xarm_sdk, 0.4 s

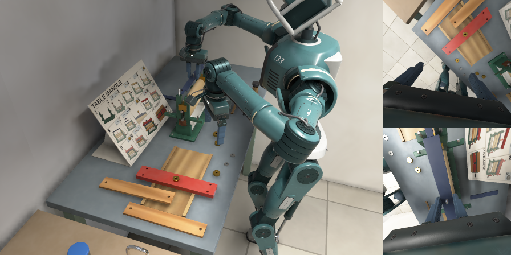R 432 -172 243, 0 1 -100, 97 -26 0, 28. L 337 291 305, 1 0 -100, 34 -94 0, 110. Base. Camera 350 1136 952, 5 -79 -61, -100 -7 0
right.set_servo_cartesian([431.7, -171.7, 242.9, 179.9, -0.5, 74.9])
right.set_gripper_position(214)
left.set_servo_cartesian([337.0, 290.8, 304.7, 179.9, -0.4, 19.8])
left.set_gripper_position(850)
base.move(0.0, 0.0, 0.0)

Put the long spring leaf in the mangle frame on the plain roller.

right.set_servo_cartesian([431.9, -171.4, 226.6, 179.9, -0.6, 74.9])
right.set_gripper_position(126)
left.set_servo_cartesian([336.6, 290.7, 305.0, 180.0, -0.4, 19.8])
